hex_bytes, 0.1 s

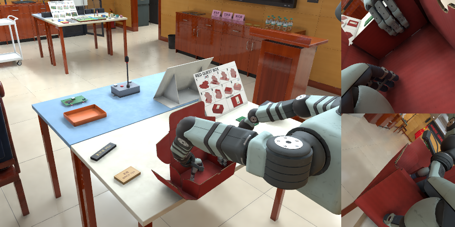R 273 815 1112, -20 96 -18, -72 -27 -64, 9, tips 13 34 104, 17 54 104, 3 57 104, -10 56 102. L 132 835 1045, 10 100 -1, -48 3 -88, 81, tips 13 7 103, 18 -88 104, 3 -87 105, -11 -89 102. Base. Camera 1629, 1 45 89, 100 -2 0

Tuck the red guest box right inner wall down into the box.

8037FA823800800800FE67FC7F4801800800800800800800800800800800800800800800800000800800800800800800800800800800800800800800800
